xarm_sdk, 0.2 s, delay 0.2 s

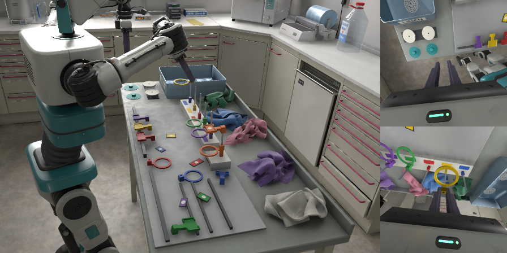R 575 39 207, 47 -15 -87, 31 95 0, 15. L 400 329 255, 0 0 -100, -31 -95 0, 24. Base. Camera -183 -1126 738, 48 73 -49, 85 -53 3
right.set_servo_cartesian([574.9, 39.2, 206.9, 179.9, 29.7, 162.1])
right.set_gripper_position(101)
left.set_servo_cartesian([399.6, 329.4, 254.9, -179.8, -0.1, -18.1])
left.set_gripper_position(161)
base.move(0.0, 0.0, 0.0)

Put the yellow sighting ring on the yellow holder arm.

right.set_servo_cartesian([593.9, 36.0, 195.5, 180.0, 30.3, 162.0])
right.set_gripper_position(0)
base.move(-0.2, 0.0, 0.0)
